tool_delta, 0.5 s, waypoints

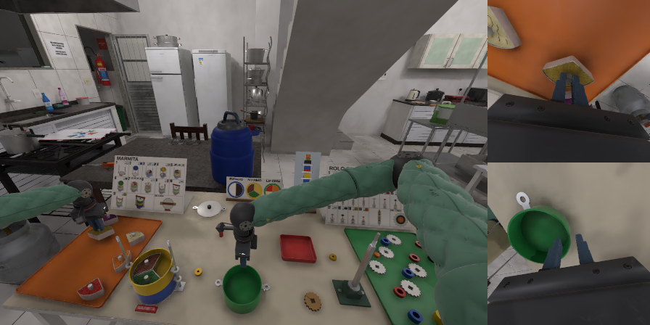R 3 619 434, 0 100 0, 8 0 100, 28. L -645 636 598, -1 100 7, -98 0 -20, 12. Base. Camera 708, 0 46 89, 100 0 0

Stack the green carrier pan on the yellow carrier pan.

R500499500500500500500 L598372406504500561488 B500500500
